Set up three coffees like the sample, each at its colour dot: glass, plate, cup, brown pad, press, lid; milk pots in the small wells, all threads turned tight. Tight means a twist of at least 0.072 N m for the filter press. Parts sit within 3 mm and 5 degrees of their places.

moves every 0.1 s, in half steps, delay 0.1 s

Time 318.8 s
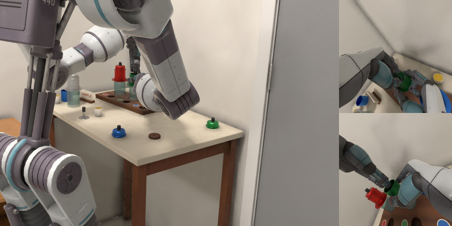C517 R462615748439524575577500563030t522522653i522590655m509556579e507590582 L461603749502600499534498406014t521459653i534425654m509424654e395588645

L504502499501426504500
L502502498501466504500
hold
hold
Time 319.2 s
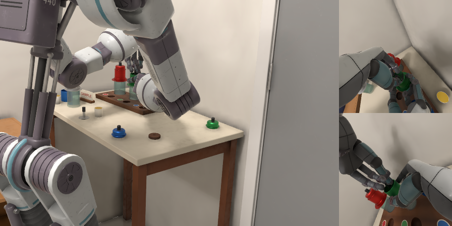C517 R463615748439524575577500563030t522522653i522590655m509556579e507590582 L462603749501600500563499422014t521459653i534425654m509424654e406585645

hold
L502506502t500497500i500502500m500502500
L502510502t500495500i500504500m500505500
L500510500t500495500i500504500
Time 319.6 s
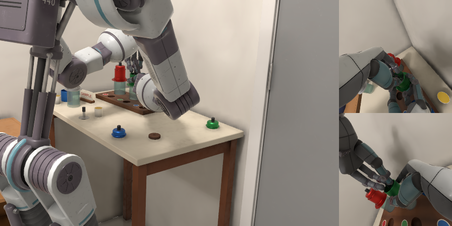C517 R462615748439524575577500563030t522522653i522590655m509556579e507590582 L462604749500600500563500422012t521458653i534426654m509425654e406585645

L500506500t500497500i500505500m500505500
L500504500t500501500i500505500m500505500
Li500505500m499500500
Lt500496499i499501500m500501500
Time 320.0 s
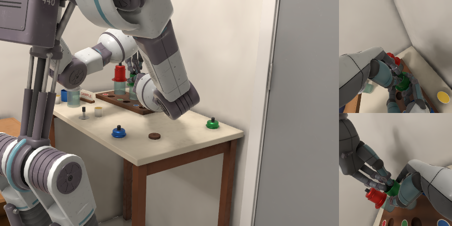C517 R462615748439524575577500563030t522522653i522590655m509556579e507590582 L462605749500600500563500422005t521456654i534431655m509430655e406586644

L502504498500506500500t501489497i499502499m500502498
L500504498500540500500t501487496i499503498m500505498e449512499
L498502500498578500500t501489497i499504498
L494502501498602500500t501490497i499505498m499506498
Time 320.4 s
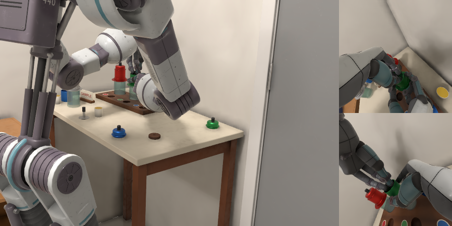C517 R463615748438524575577500563030t522522653i522590655m509556579e507590582 L462605749499600500549500413002t522453653i534431655m509430654e403586644

L494502501498608498500t501488497i498506498
L496502501498608498500t500487495i498507497m500506497
L498502502499608496500t500487496i498506498
L497502504499606496500
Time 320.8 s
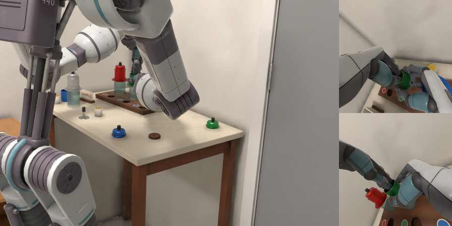C517 R462615748439524575577500563030t522522653i522590655m509556579e507590582 L462605748498600500478499403001t523453653i534431654m509431654e382588645

L497502506499606496500i499506498
L497502506498604498500
L499502506496604497500
L499502506496602497500
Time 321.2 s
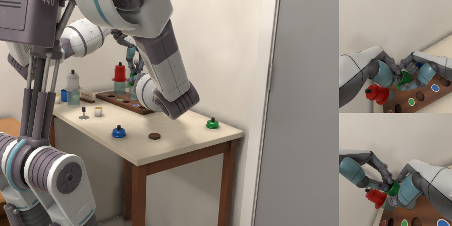C517 R462615748439524575577500563030t522522653i522590655m509556579e507590582 L461605749498600501419499442001t523452653i534431654m509431654e370580651

L501502506497600495500
L501502506497570495500
L501500504498532498500
hold
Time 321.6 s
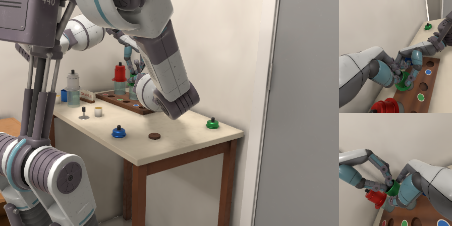C517 R463615748439524575578500563030t522522653i522590655m509556579e506590582 L461605750500600500400500496001t523452653i534431654m509431654e375569660

hold
hold
L504500503t500488496m499505498
L506500503t499494498i499502499m500501499
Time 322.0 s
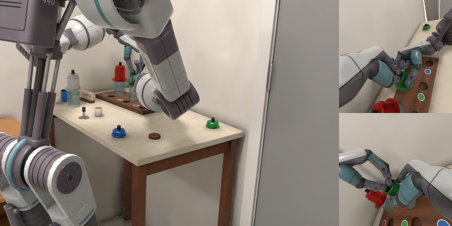C517 R462615748439524575578500563030t522522653i522590655m509556579e507590582 L461605750500600500400500496001t523452653i534431654m509431654e375569660

L504496501t499503499i499497499m500496500
L504494501500494500500t498506500i500494500m500493501
L504490501500462500500t498507500i500494500e485526481
L502490500500426500500m500496501e486558455
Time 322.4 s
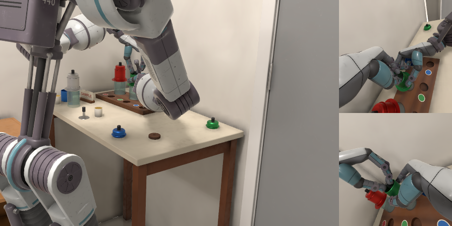C517 R463615748439524575577500563030t522523653i522590655m509556579e507590582 L462604750500600500400500492011t522457653i534427654m509426654e375569661

L499494496500404500500i500499500e486572443
L499494496502398500500t500500501
L500498498502396500500t500499500m500500499
L502500500502396500500m500501500
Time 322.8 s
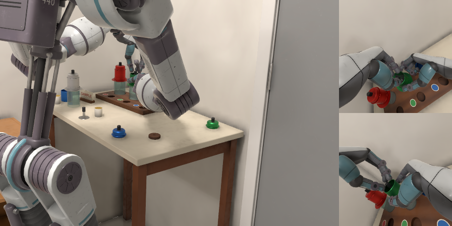C517 R462615748439524575577500563030t522523653i522590655m509556579e507590582 L461602749500600499432499427015t521460654i534425654m509424655e373582649

L502502500502394502500
L502500500502392502500
L504502499502392502500
L504504499503394505500
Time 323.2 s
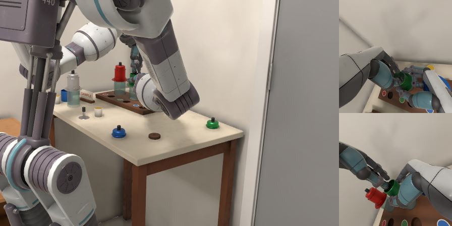C517 R462615748439524575577500563030t522523653i522590655m509556579e507590582 L462602749502600499489499401014t521459653i534425654m509425655e382588645

L502506500501394504500
L502506500501396504500e609476505
L502504498501426504500e573474513
L502500500501464506500
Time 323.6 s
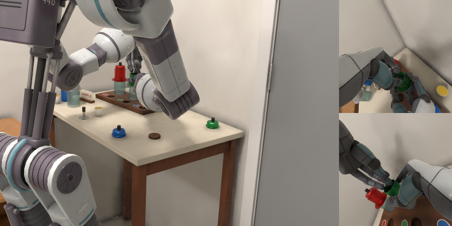C517 R462615748439524575577500563030t522522653i522590655m509556579e506590582 L462603749502600499557498418014t521459653i534425654m509425655e403587643

hold
hold
hold
L502506500t500498500i500502500m500503499
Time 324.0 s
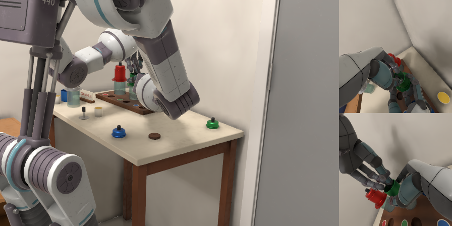C517 R462615748439524575577500563030t522523653i522590655m509556579e507590582 L462603749500600500563500423014t521459653i534425654m509425655e407585645

L502510500t500496500i500504500m500505499
L500510500m500505500
L500506500t500496500i500504500m500504500
L500504500t500501500i500504500m500504500
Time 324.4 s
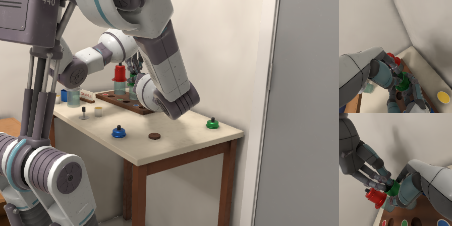C517 R462615748439524575577500563030t522522653i522590655m509556579e507590582 L462605749500600500563500422007t521456653i534428654m509430654e407585645

Li500504500m501500500
L502504500t500499500i499500500m500501500
L502504498500508500500t501493498i499501499m500502498
L500502498500542498500t501488497i499503498m499505498
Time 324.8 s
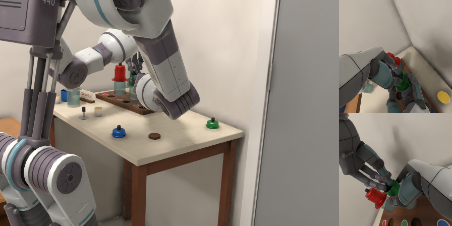C517 R462615748439524575577500563030t522523653i522590655m509556579e507590582 L462605749500600500563500422006t521456653i534430655m509431655e407585644

L498502500498580500500t501486496i499506498m499507497e407524495
L496502501498602500500i499507498
L494502501498608498500
L496502501499608496500i499505498
